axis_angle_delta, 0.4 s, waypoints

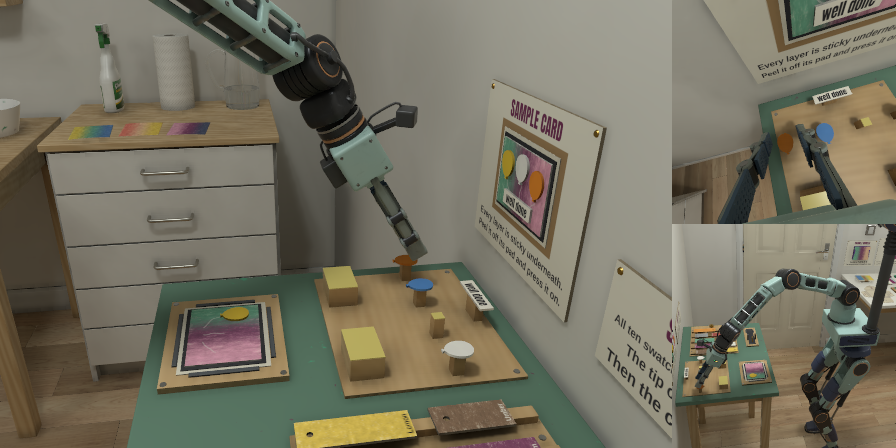R 767 260 72, 51 2 -86, 2 -100 -1, 44. Camera 564 -470 428, 12 90 -41, 99 -13 1

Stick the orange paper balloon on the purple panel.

position: -0.1 0.3 -1.9; rotation: 0.00 -0.09 1.00 0.5
